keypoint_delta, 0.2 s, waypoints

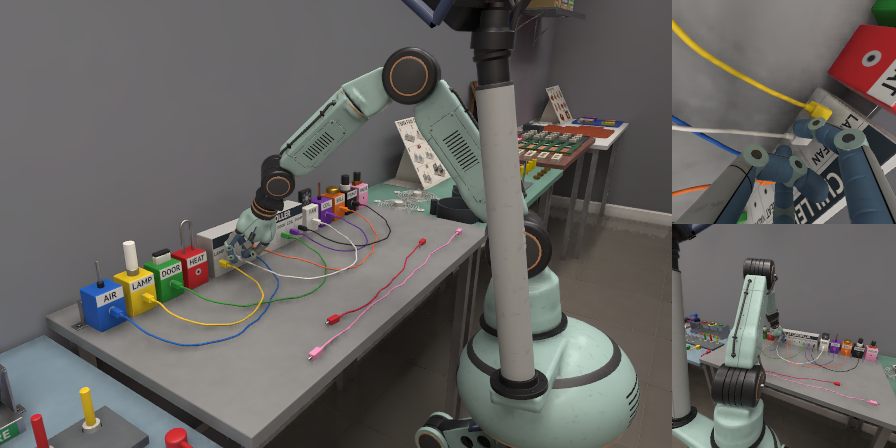R -222 490 1101, -39 88 26, -73 -47 50, 29, tips 0 28 100, 17 10 147, -17 10 146. Base. Camera 1354, 0 34 94, 100 -1 0

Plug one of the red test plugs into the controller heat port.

R500500500497498502503502498t500500502i500500500m500500500
